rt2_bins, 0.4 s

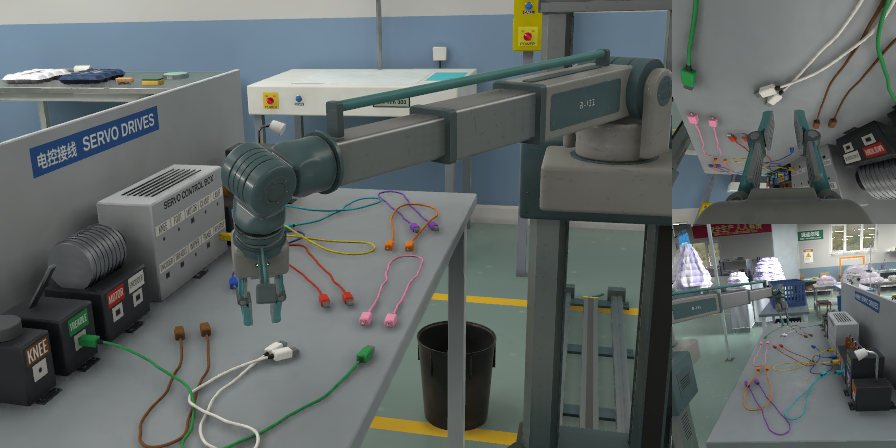R 699 -473 83, -33 -18 -93, 47 -88 0, 26. Base. Camera 1686 -49 537, -91 -29 -30, -29 96 -4

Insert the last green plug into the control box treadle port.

0 117 167 126 129 128 71 186 128 128 128
